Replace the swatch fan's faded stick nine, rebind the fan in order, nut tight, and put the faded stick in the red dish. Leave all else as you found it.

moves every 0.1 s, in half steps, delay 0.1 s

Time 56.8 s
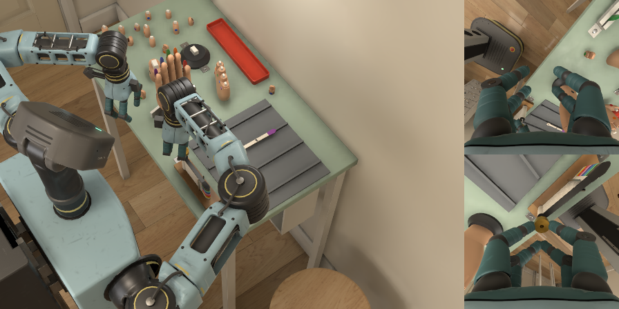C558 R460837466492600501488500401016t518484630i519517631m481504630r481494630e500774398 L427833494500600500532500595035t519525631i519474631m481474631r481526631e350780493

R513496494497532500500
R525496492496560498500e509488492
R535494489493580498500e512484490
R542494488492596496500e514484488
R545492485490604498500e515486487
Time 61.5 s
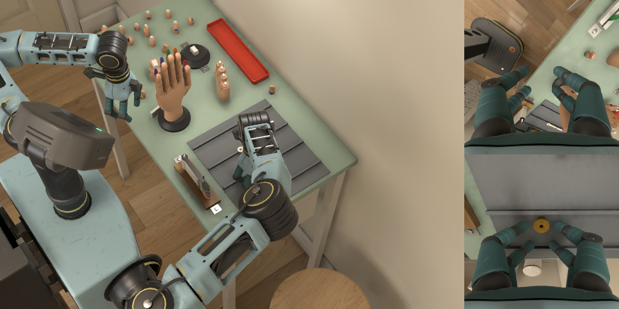C558 R510856454505600493583500556035t518474631i519525631m481522631r481478631e511770388 L427833494500600500532500595035t519525631i519474631m481474631r481526631e350780493

R495462497t500504500i500495500m500498500r500502500
R476434499501500502500t500501501i500498500m500499500r500500501
R453416500504500502500t500505499i500491498m500490497r500509498
R423412502505500503500t500502500i500498500m500498500r500502500
R402424504505500503500t500507498i500489497m500489497r500511497e480448504
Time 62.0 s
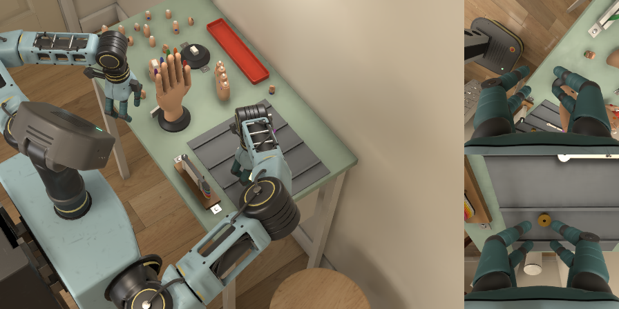C558 R506846454505600494583500556024t518479630i519519630m481518630r481481630e511763386 L427833494500600500532500595035t519525631i519474631m481474631r481526631e350780493

R383450504504500505500t500500501i500502501m500503501r500498501e472460513
R376474505505500506500e467472523
R375490506505500506500
R382498506507500505500
R402500504505500503500
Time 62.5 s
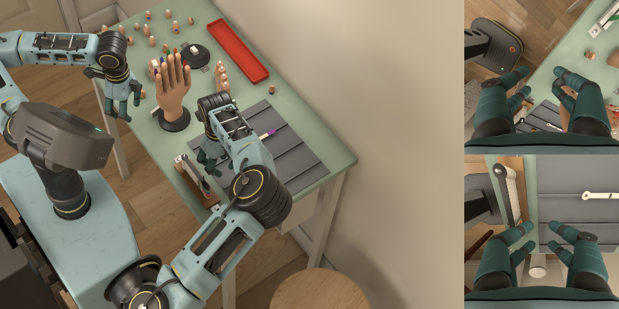C558 R483838456502600498583500556023t518480631i519520631m481520631r481481631e505757390 L427833495500600500532500595035t519525631i519474631m481474631r481526631e350780493

R425502501505500503500
R455500499
hold
hold
hold
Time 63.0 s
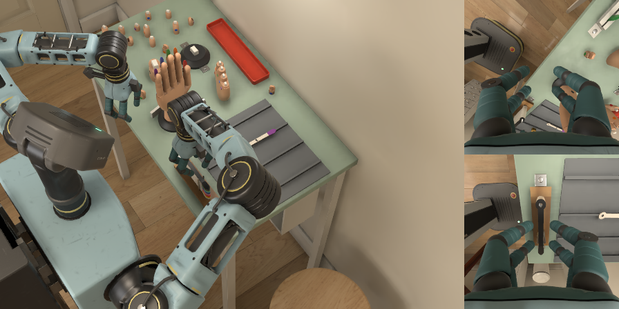C558 R471838456501600500583499556024t518480631i519520631m481520631r481480631e502756392 L427833494500600500532500595035t519525631i519474631m481474631r481526631e351780493

hold
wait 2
R500514497
R500530497
R500548497500502500500
R499554498
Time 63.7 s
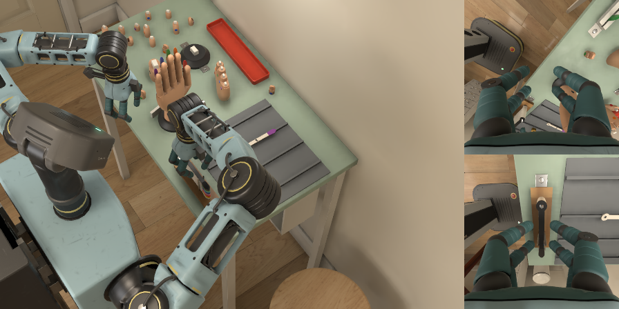C558 R471841456500600500583500556024t518480631i519520631m481520631r481480631e502758392 L427833494500600500532500595035t519525631i519474631m481474631r481526631e350780493

R499550496e495522512
R497540497
R499524496
Rt500505500i500495500m500495500r500505500
hold
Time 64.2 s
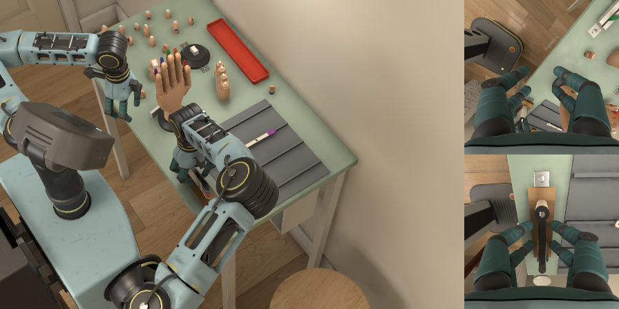C558 R470850456500600500583500555022t518481631i519520631m481520631r481481631e502762395 L427833494500600500532500595035t519525631i519474631m481474631r481526631e350780493

Rt500506500i500495500r500505500
Rt500506500i500495500m500495500r500505500
Rt500506500i500495500m500495500r500505500
Rt500506500i500495500r500505500
Rt500501500i500494500m500495500r500505500
